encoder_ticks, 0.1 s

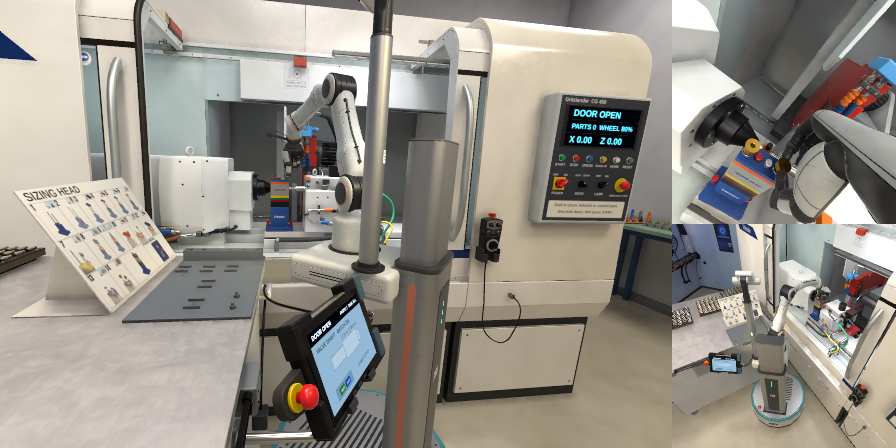R joints 32 18 88 -29 43 18, 647 -383 1167, 5 -2 -100, 65 -76 5, 10, tips 23 42 155, 25 86 158, 9 63 98, -14 59 87, -30 58 79. Torso joints 581. Base. Camera -393 911 1273, 49 -85 -20, -86 -51 4
2406,2252,3049,1721,2533,2255,10,23,42,155,25,86,158,9,63,98,-14,59,87,-30,58,79,581,0,0,2048

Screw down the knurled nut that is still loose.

2405,2252,3049,1719,2534,2257,16,23,39,155,26,89,158,9,63,98,-14,59,88,-30,58,78,581,0,0,2048
